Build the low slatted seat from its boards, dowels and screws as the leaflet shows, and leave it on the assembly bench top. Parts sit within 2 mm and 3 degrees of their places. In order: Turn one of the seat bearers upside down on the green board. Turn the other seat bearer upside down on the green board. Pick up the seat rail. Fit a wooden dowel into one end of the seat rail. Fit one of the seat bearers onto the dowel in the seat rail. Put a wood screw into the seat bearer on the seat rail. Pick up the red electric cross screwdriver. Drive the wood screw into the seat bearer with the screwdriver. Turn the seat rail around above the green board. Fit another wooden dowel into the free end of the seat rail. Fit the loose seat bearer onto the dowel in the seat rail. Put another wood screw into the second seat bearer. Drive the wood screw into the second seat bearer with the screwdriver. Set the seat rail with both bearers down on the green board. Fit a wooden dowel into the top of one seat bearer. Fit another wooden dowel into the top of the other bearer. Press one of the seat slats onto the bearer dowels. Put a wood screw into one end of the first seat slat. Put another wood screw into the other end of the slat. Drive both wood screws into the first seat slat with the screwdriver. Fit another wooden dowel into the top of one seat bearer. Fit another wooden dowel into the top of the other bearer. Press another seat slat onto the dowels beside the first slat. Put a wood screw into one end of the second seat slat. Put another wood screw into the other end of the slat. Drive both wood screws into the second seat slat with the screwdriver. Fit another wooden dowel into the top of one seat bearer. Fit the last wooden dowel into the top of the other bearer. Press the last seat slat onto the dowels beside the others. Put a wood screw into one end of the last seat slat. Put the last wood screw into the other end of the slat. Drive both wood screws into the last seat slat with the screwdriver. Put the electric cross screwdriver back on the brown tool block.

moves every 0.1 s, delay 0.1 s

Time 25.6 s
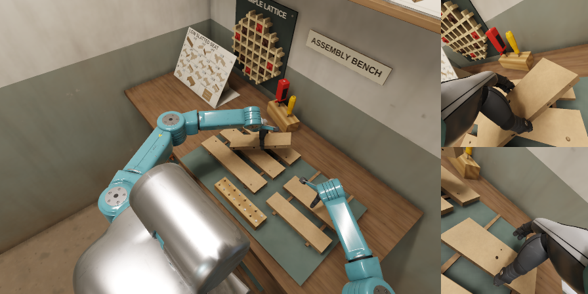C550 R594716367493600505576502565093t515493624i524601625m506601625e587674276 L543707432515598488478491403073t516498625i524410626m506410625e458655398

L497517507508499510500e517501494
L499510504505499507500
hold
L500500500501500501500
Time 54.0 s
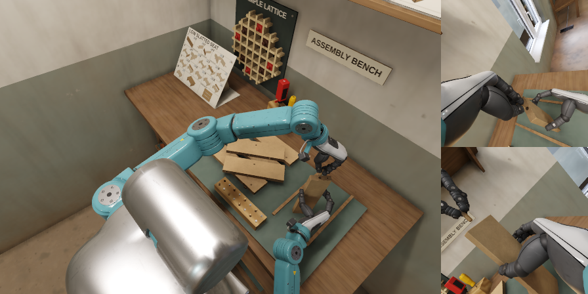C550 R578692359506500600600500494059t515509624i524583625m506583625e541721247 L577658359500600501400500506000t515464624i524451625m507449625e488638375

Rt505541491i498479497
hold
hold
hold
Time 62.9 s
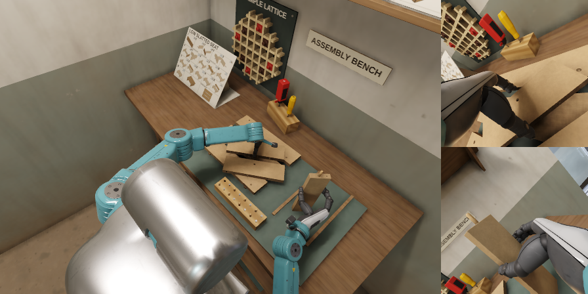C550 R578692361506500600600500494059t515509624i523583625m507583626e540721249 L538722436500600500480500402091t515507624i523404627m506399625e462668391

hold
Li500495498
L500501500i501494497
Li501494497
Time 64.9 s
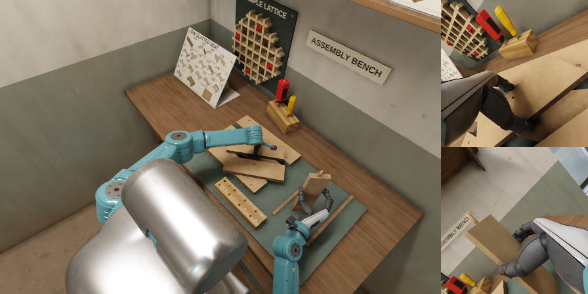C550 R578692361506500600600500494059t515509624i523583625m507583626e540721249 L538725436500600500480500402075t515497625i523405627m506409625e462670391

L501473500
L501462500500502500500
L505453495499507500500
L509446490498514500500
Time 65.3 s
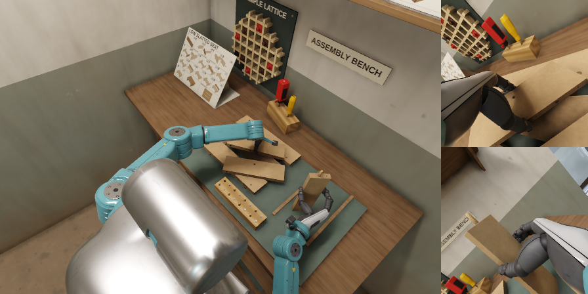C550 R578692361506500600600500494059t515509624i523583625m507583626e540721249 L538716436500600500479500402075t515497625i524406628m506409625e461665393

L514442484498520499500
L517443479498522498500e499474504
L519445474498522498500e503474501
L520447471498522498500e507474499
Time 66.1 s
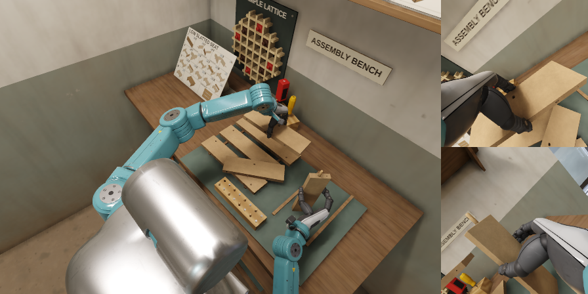C550 R578692361506500600600500494059t515509624i523583625m507583626e540721249 L552672416503600495430498428075t515497625i524406628m506409625e464645394

L524458458500519498500
L525461456501519498500
L527465453501519499500
L527469451501520499500
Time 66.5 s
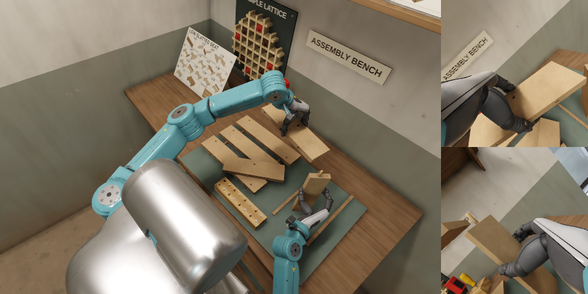C550 R578692361506500600600500494059t515509624i523583625m507583626e540721249 L562654399504600494413500450075t515497625i523406627m505409625e473637388

L528476449502520499500
L528484448503521499500e525483472
L526494450503521500500e523486472
Re499499499 L523503456504520501500e519488473
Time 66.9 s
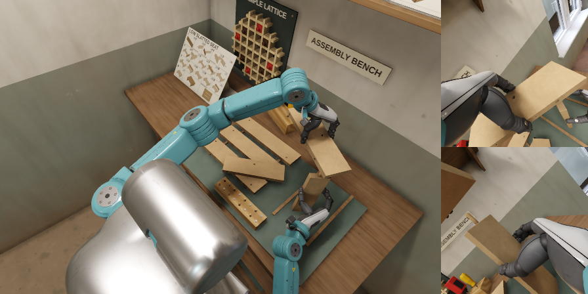C550 R578692361506500600600500494059t515509624i523583625m507583626e540721249 L574644377503600496402502478075t515497625i523406627m505409625e485630376

L518513466503515501500e513491481
L511522480502509501500e504498494
Re500500500 L505524492501505500500e498502503
L501521498500502500500e496503507
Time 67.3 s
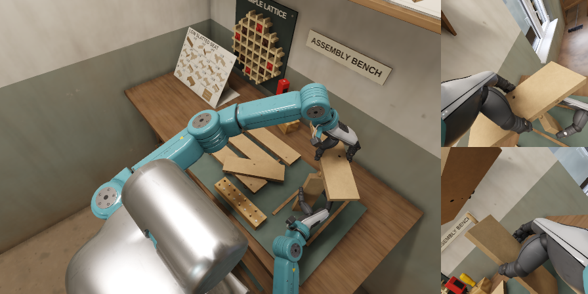C550 R578692361506500600600500494059t515509624i523583625m507583626e540721249 L581649363500600500400500501075t515497625i523406627m505409625e490626369

L500514500e495503506
L500506500e498501503
Le498500501
hold
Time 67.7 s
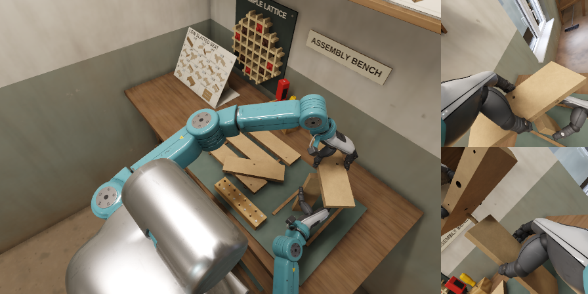C550 R578692361506500600600500494059t515509624i523583625m507583626e540721249 L582655362500600500400500502075t515497625i523406627m505409625e489627371

hold
hold
hold
hold
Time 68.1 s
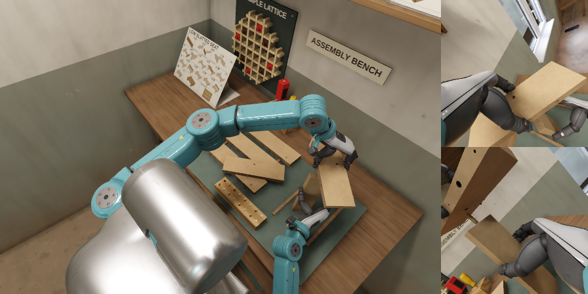C550 R578692361506500600600500494059t515509624i523583625m507583626e540721249 L582655362501600500400501502075t515497625i523406627m505409625e489627371

Lt501458493i499511501
hold
hold
hold
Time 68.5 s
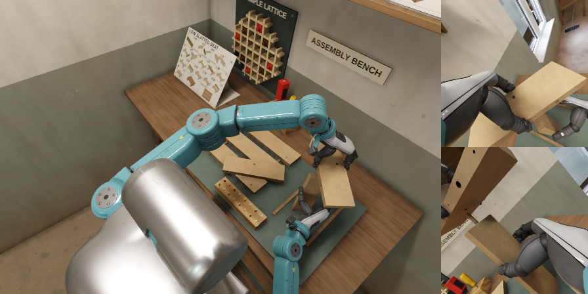C550 R578692361506500600600500494059t515509624i523583625m507583626e540721249 L582655362501600500400501502075t515497625i523406627m505409625e489627371

hold
hold
hold
Lm501521497
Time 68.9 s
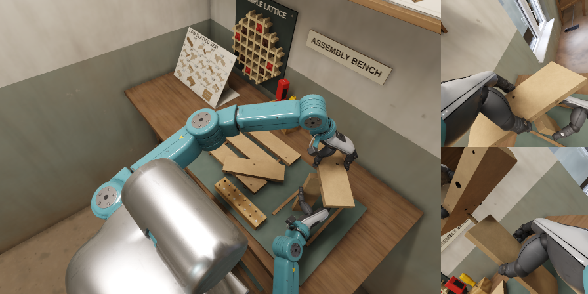C550 R578692361506500600600500494059t515509624i523583625m507583626e540721249 L582655362501600500400501502075t514497625i523406627m505409625e489627371

hold
hold
hold
Rt501540490i499479497m499480495 L499500500
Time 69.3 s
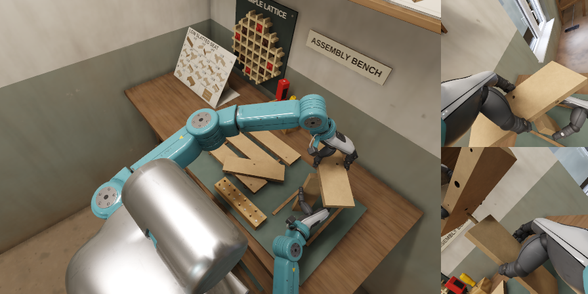C550 R578692361506500600600500494059t515509624i523583625m507583626e540721249 L582655362501600500400501502075t514497625i523406627m506409626e489627371

L496502499497501500500
L492505498493502500500
L491506498493502499500
L492504499494502499500
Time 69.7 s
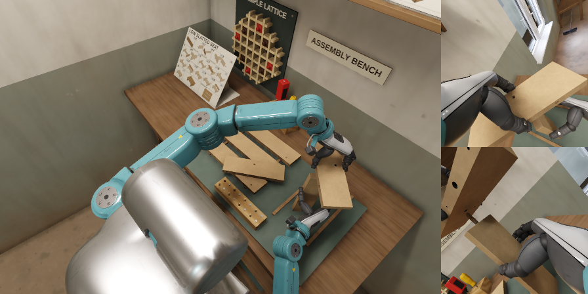C550 R578692361506500600600500494059t515509624i524583625m507583625e540721249 L580656362501600496400501504075t514497625i523406627m506409626e487629373

L496502499
hold
hold
Lt503459493m500522496
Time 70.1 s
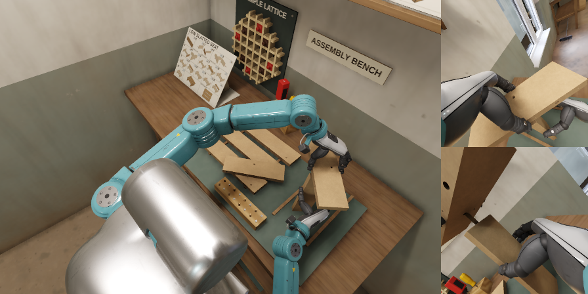C550 R578692361506500600600500494059t515509624i524583625m507583625e540721249 L578658361501600490400502505075t514497625i523406627m506409626e485631376

hold
hold
hold
hold
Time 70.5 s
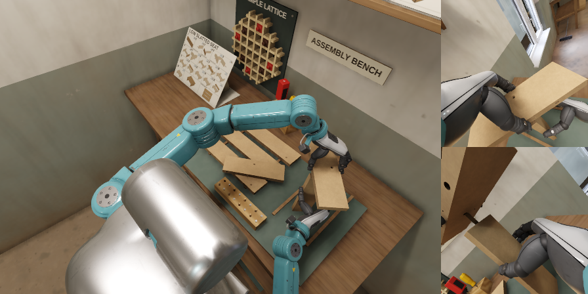C550 R578692361506500600600500494059t515509624i524583625m507583625e540721249 L578658361501600490400502505075t514497624i523406627m506409626e485631376

hold
hold
L499500499500499500500t504459494m500522497
L499502499
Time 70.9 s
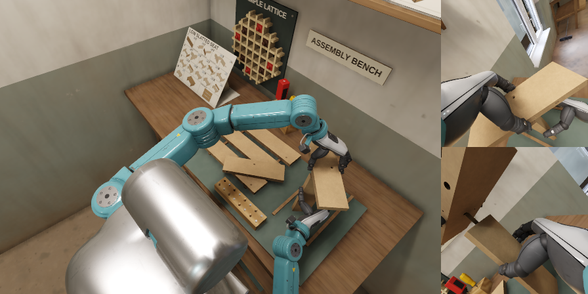C550 R578692361506500600600500494059t515509624i524583625m507583625e540721249 L578658361501600490400502505075t514497624i523406627m506409626e485631376

L500503500499499499500
L500503500
L500503500500500500500
L500504501
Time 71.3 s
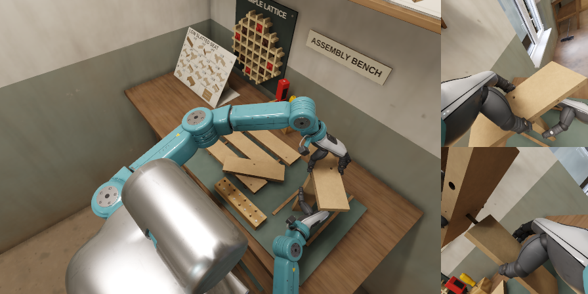C550 R578692361506500600600500494059t515509624i524583625m507583625e540721249 L578659361502599490400503504075t515497625i523406627m506409626e484632377

L500504501
L500504501
hold
L500503500
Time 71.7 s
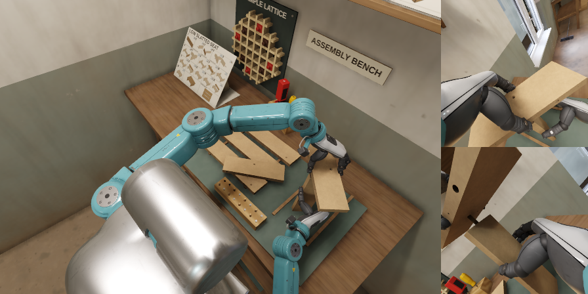C550 R578692361506500600600500494059t515509624i524583625m507583625e540721249 L578660361502599490400503504075t516497625i523406627m506409626e484632377

Rt502540490
hold
hold
L500504501
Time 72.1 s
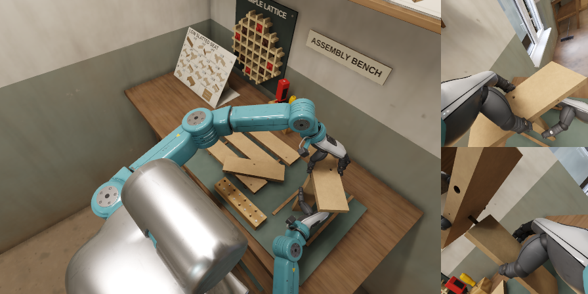C550 R578692361506500600600500494059t515509624i524583625m507583625e540721249 L578660361502599490400503504075t516497625i523406627m506409626e484632378

L500507501
L499508501
L499509501
L500510501
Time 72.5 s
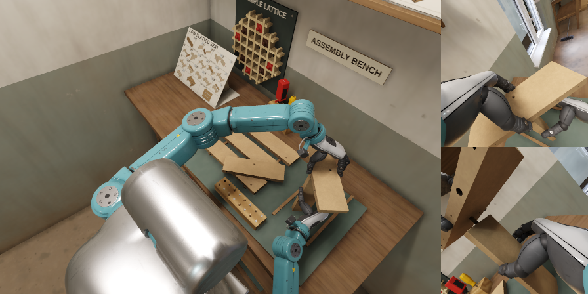C550 R578692361506500600600500494059t515509624i524583625m507583625e540721249 L578661361502599490400503504075t516497625i523405627m506409626e484633378

L500511501
L500512501
L500513501
L500512501
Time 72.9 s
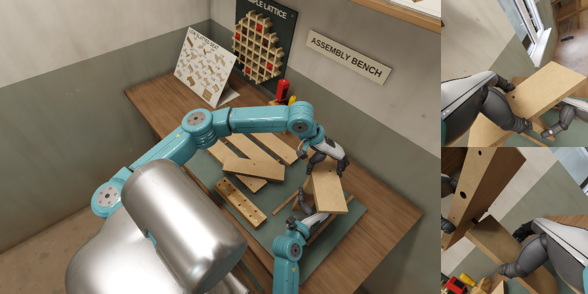C550 R578692361506500600600500494059t515509624i524583625m507583625e540721249 L578662361503599490400503504075t516497625i523405627m506409626e484634378

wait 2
Rt503540491 L500507501t500479499i499505501m500511499
L499503500t499500500i500499500m500501500
L500502500t500501500m500499500
L500500500t500502500i500499500m500499500
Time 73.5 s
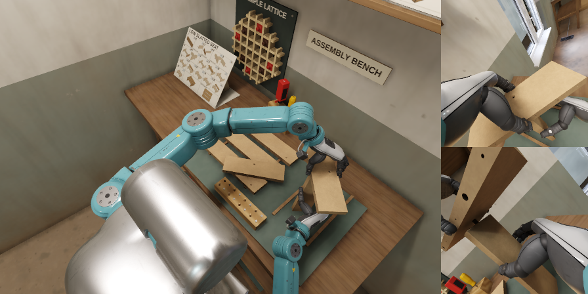C550 R578692361505500600600500495059t516509624i524583625m507583625e540721249 L578663361502599490400503504077t516498624i523405627m506408626e484634378

L500496500t501501500m500499500
L499492500t500502500m500498500
L498486501t500502500m500498500
L497483501m500498500
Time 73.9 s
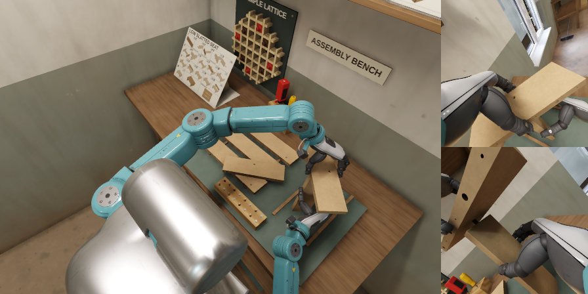C550 R578692361505500600600500495059t516509624i524583625m507583625e540721249 L578662361502599490400502504081t516500624i523404627m506405626e484633378

L498487501
Lt500504500i500496499m500498500
Lt500503500i500495499
Li501495499
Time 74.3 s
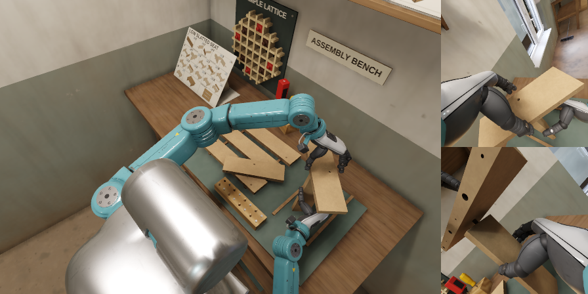C550 R578692361506500600600500494059t516509624i524583625m507583625e540721249 L577657361502599490400502504085t516503624i523403627m506403626e484631377

Li501498499
Lt500494500i501502499m500505499
Lt500488500i500508499m500510499
Lt499488500i500511500m500512500
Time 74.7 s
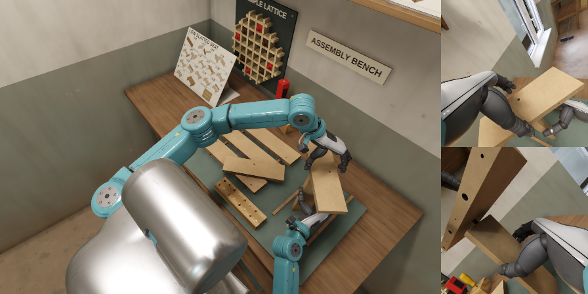C550 R578692361506500600600500494059t516509624i524583625m507583625e540721249 L577657361502599490400502504086t516503624i524401626m506403625e484631377

Lt499488500i500512500m500512500
Lt500488500i500512500m500512500
Lt500489500i500511500m500512500
Lt500491500i500512500m500505500
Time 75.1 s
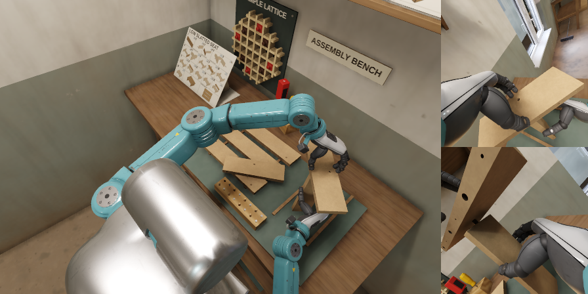C550 R578692361506500600600500494059t516509624i524583625m507583625e540721249 L577657361502599490400502504055t515488625i524416625m506419625e484631377

Lt500498500i500505500m500504500
Lt500498500i500505500
Lt500497499m500503499
Lt501484497i499509499m500508498
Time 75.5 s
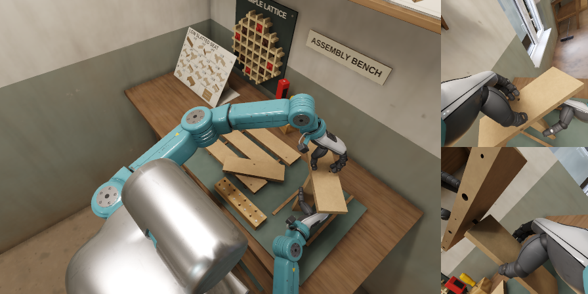C550 R578692361506500600600500494059t516509624i524583625m507583625e540721249 L577657361502599490400502504040t515481625i524425626m506426625e484631377

Lt500497500i500502500m500501500
Lt500503501i500499500m500498501
hold
Li500498500
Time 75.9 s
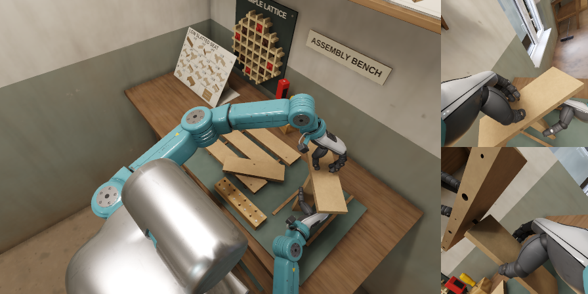C550 R578692361506500600600500494059t516509624i524583625m507583625e540721249 L577657361502599490400502504030t515475624i524430625m506429625e484631377

Lt500502500
L500502500
L500505500e497500502
L500508501e499501502
L500509501e497503503
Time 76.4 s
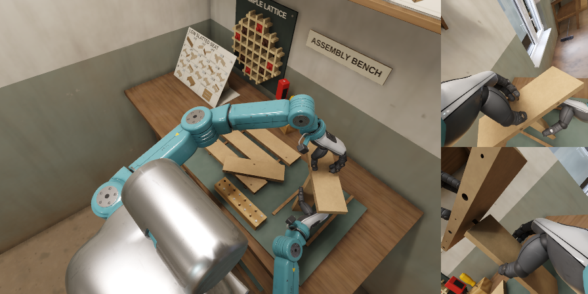C550 R578692361506500600600500494059t516509624i524583625m507583625e540721249 L577658361502599490400502504036t515479624i524428625m506428625e484631378

L500510500
L501513500
L501516501
L501517501m500500501
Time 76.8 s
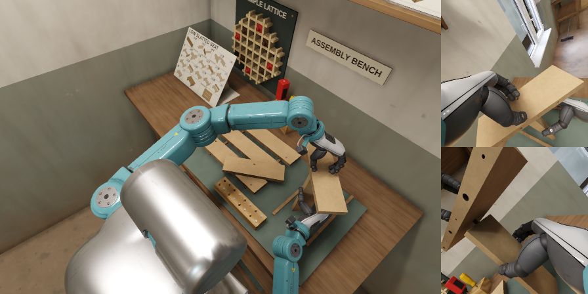C550 R578692361506500600600500494059t516509624i524583625m507583625e540721249 L577659361502599490400503504036t515479624i524428625m506428625e483631378

L501518501
L501519501
L501520501
L501522502
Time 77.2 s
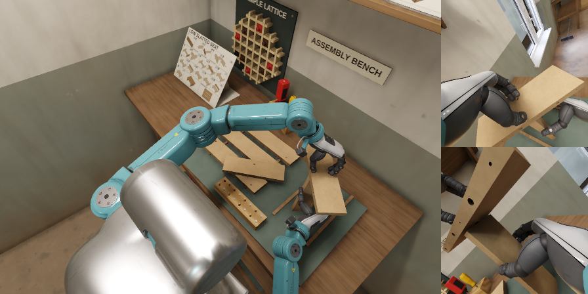C550 R578692360506500600600500494059t516509624i524583625m507583625e540721249 L577660361503600490400503504036t515479624i524428625m506428625e483632379

L501522502t500496500i500502500m500502500
L501521502t501489498i500506499m500505499
L501521502t501482496i499509498m500508498
hold
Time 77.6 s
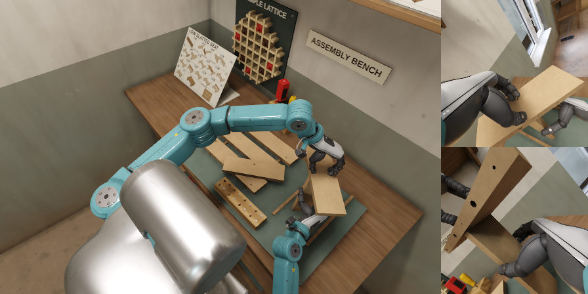C550 R578692360506500600600500494059t515509624i524583625m507583625e540721249 L577661361502600491400503504034t515478624i524430625m506428624e483633379

Lt501487498i500503499
Lt500497501i500498501m500502501
Lt499506502i500496501m500499502
L500516502t499509503i500495501m500497503
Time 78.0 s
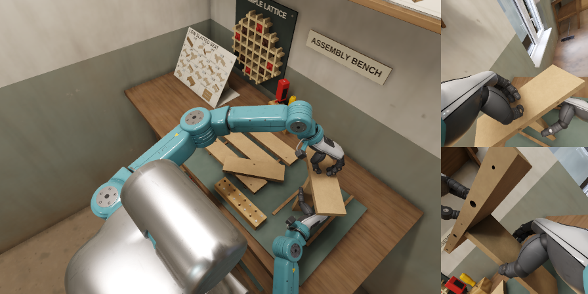C550 R578692360506500600600500494059t515509624i524583625m507583625e540721249 L577662361504599491400504504015t516465621i523436624m506433622e483633379

L500512502t499511503
L500506502t499511503i501496501m500496503
L499500501t499512503
L499494501
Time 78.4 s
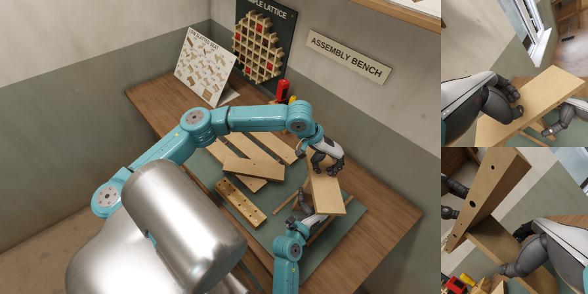C550 R578692361506500600600500494059t516509624i524583625m507583625e540721249 L577661361503599490400503504019t516466621i523432625m506433622e483633379

L500485500i500499500
L501478500t500504501i500497501m500497501
L500485499i500497500
L500494500m500499500
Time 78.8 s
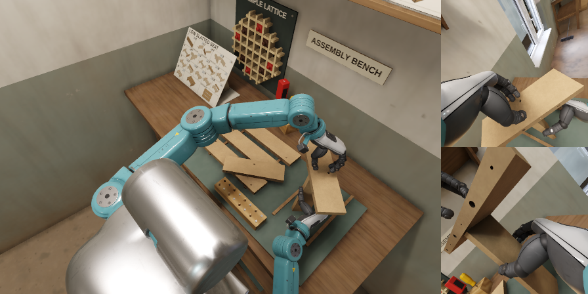C550 R578692361506500600600500494059t515509624i524583625m507583625e540721249 L577656361502599490400502504033t515477624i524429625m506429625e484630377

hold
hold
hold
L500495500t500494500i500505500m500505500
L500490500i500510500
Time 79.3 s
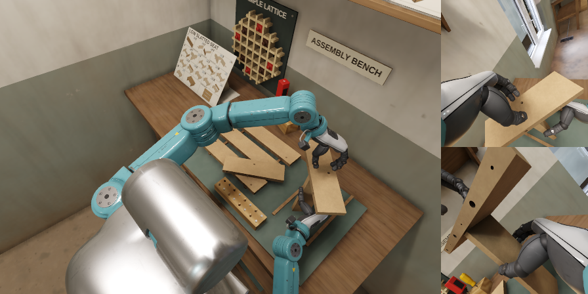C550 R578692361506500600600500494059t515509624i524583625m507583625e540721249 L577654361502599490400502504036t515479625i524427625m506428625e484629377

L500492500t500494500i500504500m500505500
Lt500495500i500505500m500505500
Lt500497499i500501500m500501500
Rt504540491i497479497 Lt501486496i499508498m500506498
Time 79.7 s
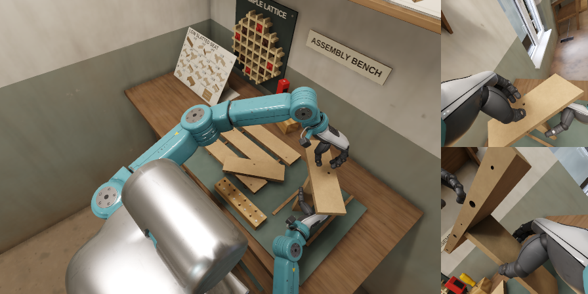C550 R578692361506500600600500494059t516509624i524583625m507583625e540721249 L577651361502599490400502504022t515472625i524434625m506434625e484628376

Lt500497499i500501499m500502499
Lt500501501i500498501
Lt499514504i499486504m499506496
Lt499525503i497473503m499517477
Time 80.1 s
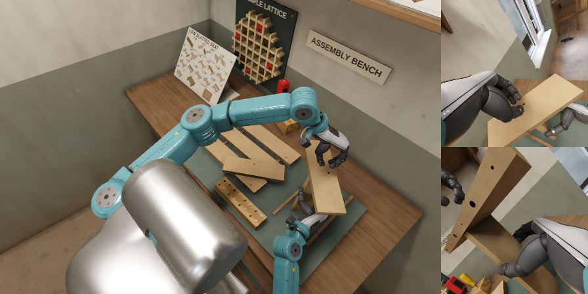C550 R578692361506500600600500494060t516509624i523583625m507583625e540721249 L577651361502599490400502504013t516466623i524437625m506438624e484628376

Lt499537500i494465499m499517463
Lt501531498i496472496m501508462
Lt501519497i495484496m501503478
Lt500511497m501502491
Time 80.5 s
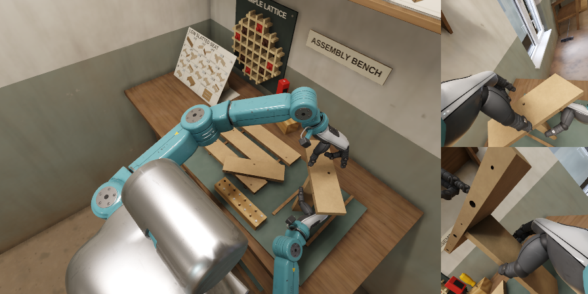C550 R578692361506500600600500494060t516509624i523583625m507583625e540721249 L577651361502599490400502504059t515502626i519400626m505456586e484628376

Lm500501495
Lt500503499
hold
hold
